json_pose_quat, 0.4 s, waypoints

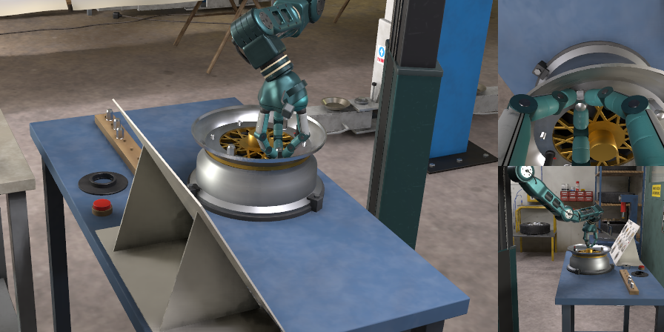R 216 519 131, 0 0 -100, 91 -42 0, 13, tips 0 -15 151, 12 7 151, -13 8 152. Base. Camera 264 2001 813, 1 -90 -44, -100 -3 4
{"arm": {"position": [0.216, 0.519, 0.131], "rotation": [0.001, -0.842, -0.539, 0.002], "gripper": 0.013, "thumb": [0.000, -0.015, 0.151], "index": [0.012, 0.007, 0.151], "middle": [-0.013, 0.008, 0.152]}, "base": [0.000, 0.000, 0.000]}

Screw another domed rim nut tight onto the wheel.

{"arm": {"position": [0.215, 0.519, 0.131], "rotation": [0.000, -0.995, -0.095, 0.001], "gripper": 0.024, "thumb": [0.000, 0.011, 0.135], "index": [-0.017, -0.010, 0.126], "middle": [0.017, -0.010, 0.127]}}
